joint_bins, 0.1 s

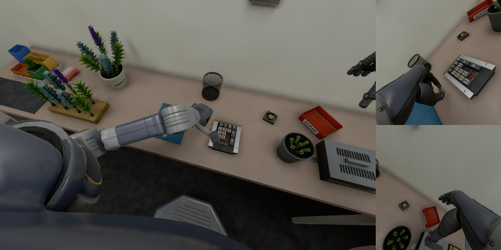R joints 59 81 -52 97 65 -96 25, 517 -314 1164, 0 0 -100, 100 0 0, 96, tips 15 -12 123, 21 106 124, 4 106 125, -13 107 122, -28 104 102. L joints 50 41 -96 119 13 -77 45, 425 58 927, 9 -3 -100, -95 31 -9, 2, tips 15 -35 125, 15 -60 126, 7 -44 70, -10 -41 63, -22 -39 57. Torso joints 622. Base. Head 17 59. Camera 99 19 1467, 49 15 -86, 30 -95 0

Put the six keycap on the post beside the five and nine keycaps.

128 127 128 128 128 128 128 255 128 128 128 128 128 128 128 128 128 128 128 128 128 128 128 95 124 143 116 111 114 149 0 128 128 128 128 128 128 128 128 128 128 128 128 128 128 128 129 128 128 128 128 128
